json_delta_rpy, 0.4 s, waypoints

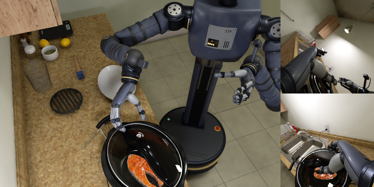R 665 -271 346, 49 53 -69, 73 -68 0, 66, tips 15 6 125, 21 87 125, 4 87 125, -12 88 122, -27 89 109. L 492 19 429, 53 -84 8, -82 -54 -19, 96, tips 15 12 123, 21 -106 124, 4 -106 125, -13 -107 122, -28 -104 102. Camera 1141 -123 1082, -63 -16 -76, -24 97 -1

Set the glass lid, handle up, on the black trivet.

{"right": {"position": {"x": 34.1, "y": 35.9, "z": -3.0}, "rotation": {"roll": -2.5, "pitch": 3.1, "yaw": 5.2}, "grip": 0.68, "thumb": {"thumb_x": 0.2, "thumb_y": 0.2, "thumb_z": 0.0}, "index": {"index_x": 0.0, "index_y": 0.1, "index_z": 0.0}, "middle": {"middle_x": 0.0, "middle_y": -0.2, "middle_z": 0.0}, "ring": {"ring_x": 0.0, "ring_y": -0.4, "ring_z": 0.0}, "little": {"little_x": -0.2, "little_y": 1.1, "little_z": 0.0}}, "left": {"position": {"x": -0.4, "y": -0.2, "z": 0.2}, "rotation": {"roll": 0.0, "pitch": -0.1, "yaw": -0.1}}}
